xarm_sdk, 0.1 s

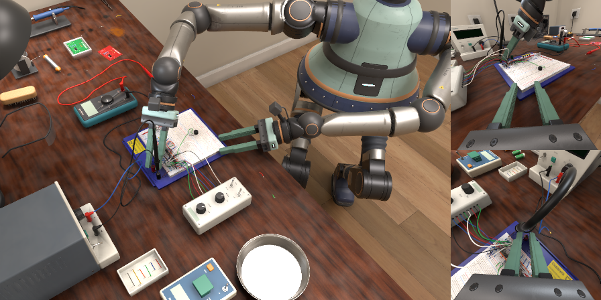R 528 -536 35, 66 -3 -75, -4 -100 0, 14. L 417 -379 20, 22 -94 -28, -97 -23 0, 36. Camera 1093 -276 817, -63 -9 -77, -17 98 2
right.set_servo_cartesian([527.6, -535.9, 35.3, 180.0, -41.7, -2.6])
right.set_gripper_position(153)
left.set_servo_cartesian([417.5, -378.8, 20.4, 179.5, -73.8, -76.3])
left.set_gripper_position(382)

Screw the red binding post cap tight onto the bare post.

right.set_servo_cartesian([528.1, -536.7, 34.0, 180.2, -41.5, -2.7])
right.set_gripper_position(258)
left.set_servo_cartesian([419.0, -376.8, 5.8, 178.0, -71.5, -74.4])
